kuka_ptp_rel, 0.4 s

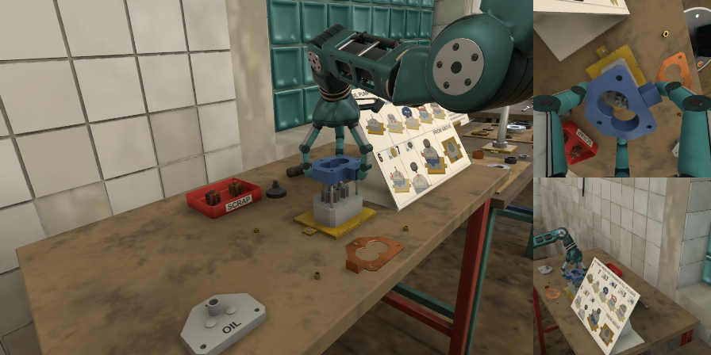R joints 9 26 77 -28 -74 -136, 565 -126 123, 0 0 -100, -61 80 0, 100, tips 0 -58 153, 52 30 152, -50 29 153. Torso joints 842. Base. Camera 100 351 346, 79 -51 -34, -56 -82 -8

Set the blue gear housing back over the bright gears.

PTP_REL {A1 0.07, A2 -0.50, A3 -1.86, A4 -0.31, A5 2.14, A6 1.41}
GRIP(85.6)
